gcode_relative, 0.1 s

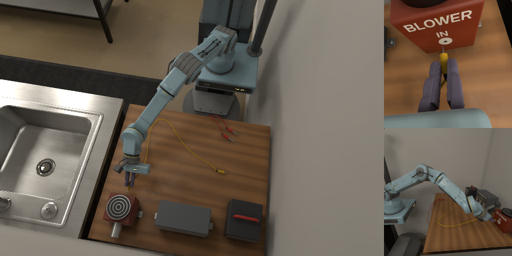R 812 -281 62, 83 0 -56, 0 -100 1, 9. Base. Camera 1028 -11 1129, -42 -5 -90, -17 99 2

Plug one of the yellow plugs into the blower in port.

G91 G1 X0.5 Y0.1 Z-1.0 A0.0 B0.0 C0.0 S0.0
